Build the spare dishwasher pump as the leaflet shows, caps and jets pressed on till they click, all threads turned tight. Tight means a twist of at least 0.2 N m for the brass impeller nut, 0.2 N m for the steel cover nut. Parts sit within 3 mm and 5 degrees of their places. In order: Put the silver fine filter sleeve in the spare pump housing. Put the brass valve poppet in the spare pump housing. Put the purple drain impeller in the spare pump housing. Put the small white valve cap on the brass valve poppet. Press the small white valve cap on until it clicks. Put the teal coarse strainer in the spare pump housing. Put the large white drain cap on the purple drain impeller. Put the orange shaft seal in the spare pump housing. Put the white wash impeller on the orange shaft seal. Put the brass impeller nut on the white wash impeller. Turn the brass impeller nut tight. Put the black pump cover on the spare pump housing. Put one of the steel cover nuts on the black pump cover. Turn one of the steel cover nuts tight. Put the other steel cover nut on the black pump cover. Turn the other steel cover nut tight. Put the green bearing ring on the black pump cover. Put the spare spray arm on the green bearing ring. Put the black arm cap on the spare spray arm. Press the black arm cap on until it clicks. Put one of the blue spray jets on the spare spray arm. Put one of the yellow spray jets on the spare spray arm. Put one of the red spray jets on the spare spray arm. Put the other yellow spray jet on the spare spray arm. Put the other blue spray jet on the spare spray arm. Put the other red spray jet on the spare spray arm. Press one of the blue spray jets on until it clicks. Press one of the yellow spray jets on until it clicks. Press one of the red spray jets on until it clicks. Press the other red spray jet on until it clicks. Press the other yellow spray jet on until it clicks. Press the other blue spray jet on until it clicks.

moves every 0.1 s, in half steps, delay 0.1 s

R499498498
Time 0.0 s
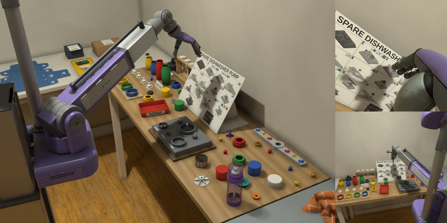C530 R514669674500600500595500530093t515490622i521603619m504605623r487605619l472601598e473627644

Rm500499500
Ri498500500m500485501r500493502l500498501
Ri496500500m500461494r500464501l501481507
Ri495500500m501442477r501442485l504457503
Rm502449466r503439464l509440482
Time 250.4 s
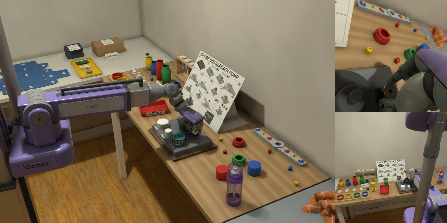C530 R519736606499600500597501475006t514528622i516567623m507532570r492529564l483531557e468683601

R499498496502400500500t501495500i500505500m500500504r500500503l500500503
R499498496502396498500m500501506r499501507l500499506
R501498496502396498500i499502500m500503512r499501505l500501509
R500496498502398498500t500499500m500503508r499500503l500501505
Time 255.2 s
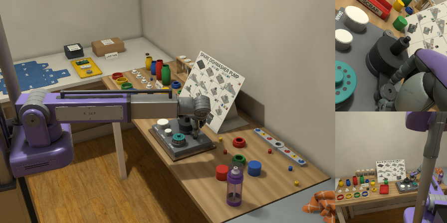C530 R519736606499600500494500600009t515527622i515566623m506536587r492531579l482532570e500684576

Rt501507498i501494499m500500499r500500498l500500499
R498498498500504500500t501510497i501492498m500498496r500499496l501499497
R498498498500520500500t501509498l502499496
R498498498500542500500i501492498m500498496r500499496l502499496
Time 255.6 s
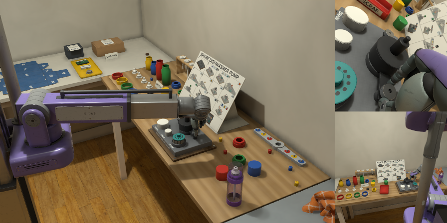C530 R519736606499600500499500600006t515529622i515565622m506535584r492531576l483531568e499684576

R498498498498568500500i501491499m501498496r500499496l502499496
R498498498498590500500t501509497i501490498m501498496r500499496l501499496
R498498500498600498500t501510497i502488498m500499496r500499496l501499496
R498498500498602498500t501512496i502485497m500499496r500499496l501500497
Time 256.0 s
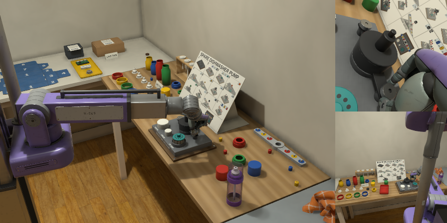C530 R519736606498600500553501585004t515529622i515565623m507533579r492530572l484530562e484684578

R498498500498602498500t502514495i503484496m500499496r500499496l501500497
R498498500498602498500t502516495i502483496m500499496r500499496l500500498
R496498499498604498500t503517494i503482495m500499496r500499496
R498498500498602500500i502482495m500500496r500499496l500501499
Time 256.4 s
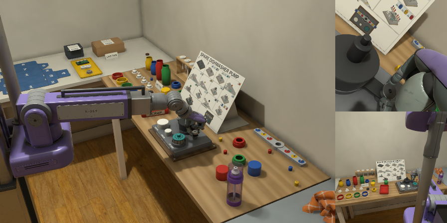C530 R519736606498600500596501529003t514530622i516565623m507532574r492528568l484530559e470683588

R498498500498602500500r500500496l500501499
R498498500498600500500t502512496i501486497r500500498
R498496500496582499500t500504499i501495499m500500501r500500501l500500501
R498496500496558499500t499500500i501500500
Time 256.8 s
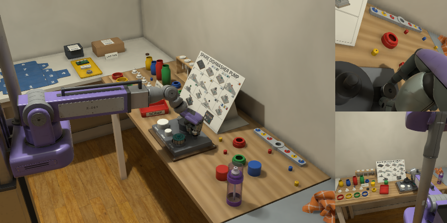C530 R519736606499600501593501464004t514530622i515565623m507532572r492528566l483531557e469683603

R498498500498514500500t500499500i501501500
R498498498500472500500i500501500l500499501
R498498498500434500500t501499500i500501500
R498498498500412500500t501497500i500503500
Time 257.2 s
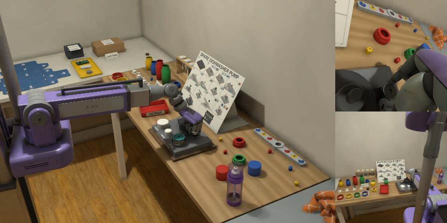C530 R519736606499600500597501475006t514528622i516567623m507532573r492528568l483530559e468683601

R498498498502402500500t500496500i500504500
R500498498502398500500
R500498498502396498500m500500501r500500501
R500498498502396498500m500500505r500500503l500500502
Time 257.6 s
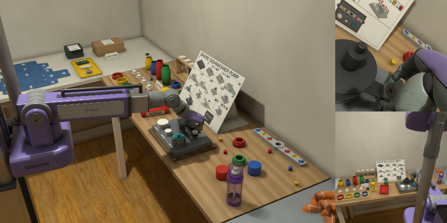C530 R519736606499600499590502544011t514525622i516571623m507532573r492528568l483529559e472683586

R500498498504398499500i499501500m500503510l500502506
R500498498504398501500t501502500i499500500m499505512r499503509l499503512
R500498498502398500500t501505500i499497500m499504509
R500498498502400500500i500496500
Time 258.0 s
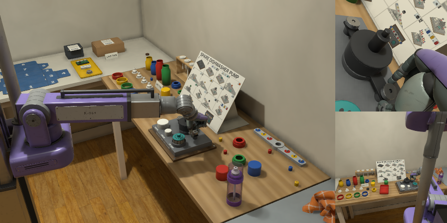C530 R519736606500600499539501592012t515526622i515571623m506536585r492530577l482532569e487684577

R500498498502416500500t500504500i500495499l500501502
R500496500502438502500t500503500i501494499
R498498500502466502500t500499500i500498500
R498498500502486502500t501507498i501493499m500499498r500500498l501500499
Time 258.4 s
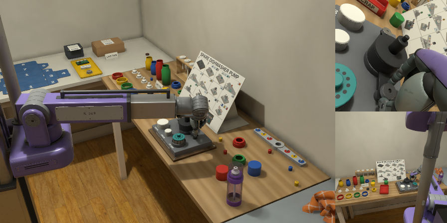C530 R519736606500600500495500600008t516528622i515566623m506536587r491531578l482532570e499684576

Rt501514495i502487497m500498496r500499496l501499496
Rt501518494i503482496l502499496
Rm501498496r500499496l502499496
R498498498500510500500m501498496r500499496l502500496
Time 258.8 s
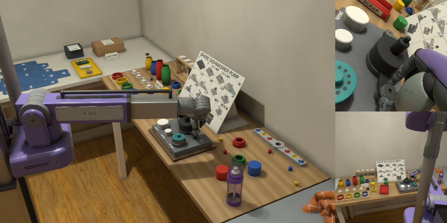C530 R519736606499600501494499600004t515530621i516565623m506534583r491530575l483531566e500684576

R498498498500530500500m501498496r500499496l501499496
R498498498498556500500i502484496m500499496r500499496l501499496
R498498498498580500500t503517494m500499496r500499496l500499496
R498498500498594500500m500499496r500499496
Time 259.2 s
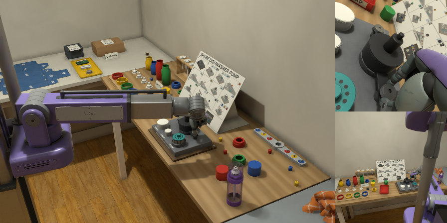C530 R519736606499600500529501596003t514530621i516564623m507532578r492529570l484530561e490684576

R498498500500602500500m500499496r500499496l500500498
R498498498498602498500m500499496r500500496l501501498
R498498498498602498500
R498498500498602500500t504516494m500500497r500500497l500501499
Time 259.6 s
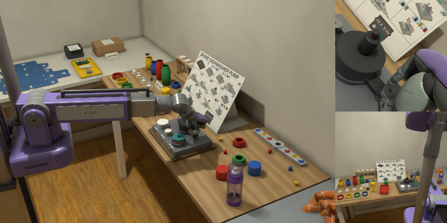C530 R519736606498600500585501553002t514530621i516565623m507531573r492528567l484531557e474683583

R498498500498602500500
R498498500498602500500m500501498r500500497
R498498500496602499500
R498498500496592499500t502508497i501492498r500500499
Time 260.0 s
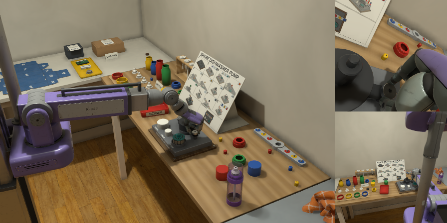C530 R519736606498600501599502485003t514531621i516565623m507532571r492528565l483531556e468683598

R500498500496574499500t499500500i500499500m500499501r500500501
Rt500499500i500501500
R500498498498494500500
R498498498500452500500t502500500i500501500
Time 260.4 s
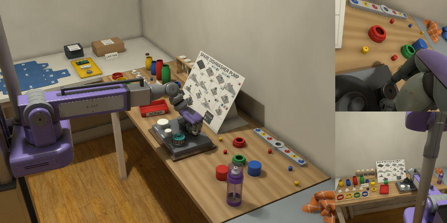C530 R519736606499600500591501458005t513529622i516567623m507531572r492528566l483531557e469683605

R498498498500420500500t501499500i500501500
R498498498500404500500t501495500i500505500m500500501
R498498498502398500500t500494500i499505500m500502505r500500503l499501504
R499498496502396500500m500501506l499500506
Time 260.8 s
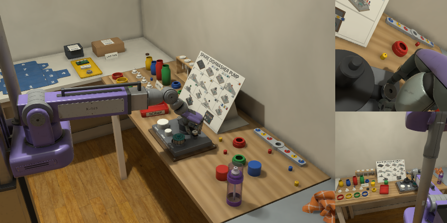C530 R519736606498600499598502518011t515525622i516571623m507532573r492528567l483531558e469683591

R501498496502396498500t500499500i499501500m499503511r499502508l500500510
R500498498502398498500m499503508r499502507l500500506
R500498500504396501500
R500498500504396501500t501503500i501492499m500502504r500502504l500501505
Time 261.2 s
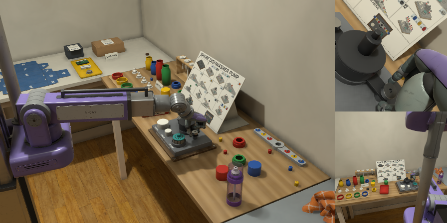C530 R519736606499600499562501578015t515524622i515572623m506535583r491530575l482531566e480684579

R500498498504398501500t501504500i501491499r500501503l500501505
R500496498502408500500t500504500
R500496498502426502500t500503500i500503500
R498498498502452502500t500503500
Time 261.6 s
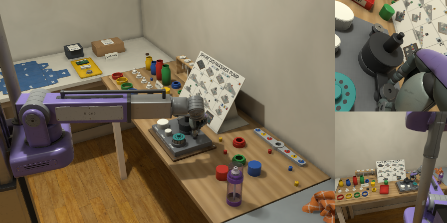C530 R519736606500600500504500600009t515527622i515567623m506536586r491531578l482532570e497684576

R498498498502476502500i500498500
Rt501509497i501490498m500499497r500499496l501500498
R498498500500500500500t501515495i502483497m500498496l501499496
Rt501516494i502483496m500498496r500499496l502499496
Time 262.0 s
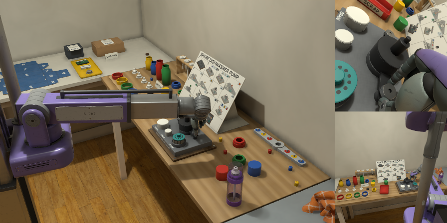C530 R519736606499600500494500600005t515530621i515566623m506535584r491531576l482532568e500684576

Rm500498496r500499496l502499496
R500498500500504500500t503517495i503483496m500498496r500499496l502500496
R500498500500520500500m500499496r500499496l501499496
R498498498500542500500t502517494m500499496r500499496l501499496
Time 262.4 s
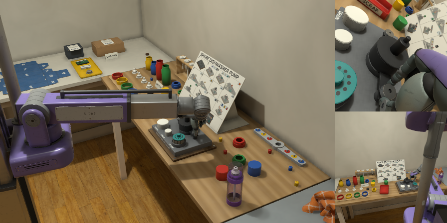C530 R519736606499600500499500600004t515530622i516564623m506533579r492530572l484531563e499684576

R498498498500568500500m500499496r500499496l500499496
R498498500498590500500m500499496r500499496
R498498500498600500500m500499496r500499496l500501498
R498498500498602500500m500500496r500500496
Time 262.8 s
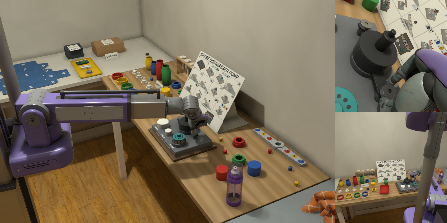C530 R519736606498600500553501585003t515530621i516565623m507532574r492528568l484530558e484684578

R498498500498602498500
R498498500498604498500
R498498500498602498500t503517494m500501498r500500497l500500499
R498498500498604500500
